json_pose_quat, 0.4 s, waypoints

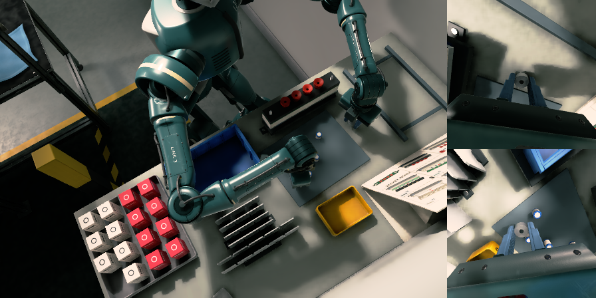R 434 -247 60, 0 0 -100, -55 83 0, 27. L 532 7 21, 0 1 -100, 93 -37 0, 27. Base. Camera 479 -546 1028, -26 28 -92, 89 43 -13
{"right": {"position": [0.434, -0.247, 0.060], "rotation": [0.001, 0.289, -0.957, -0.002], "gripper": 0.027}, "left": {"position": [0.532, 0.007, 0.021], "rotation": [0.002, -0.828, -0.560, -0.004], "gripper": 0.027}, "base": [0.000, 0.000, 0.000]}

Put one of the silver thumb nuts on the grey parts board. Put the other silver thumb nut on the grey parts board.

{"right": {"position": [0.461, -0.277, 0.024], "rotation": [0.002, 0.223, -0.975, 0.001], "gripper": 0.042}, "left": {"position": [0.532, 0.007, 0.017], "rotation": [0.001, -0.828, -0.560, -0.004], "gripper": 0.042}}
